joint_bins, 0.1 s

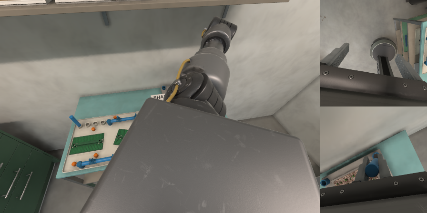R joints 48 96 -124 56 -5 15 156, 102 -944 147, 11 -41 -91, -96 -26 0, 21. L joints 125 38 -126 101 -73 24 148, 529 331 391, 0 0 -100, 0 -100 0, 110. Torso joints 929. Base. Head -70 51. Camera 77 -72 759, 22 -59 -78, -94 -34 0

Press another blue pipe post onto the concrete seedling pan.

128 128 128 128 128 128 128 0 128 128 128 128 128 128 128 255 128 128 128 128 128 128
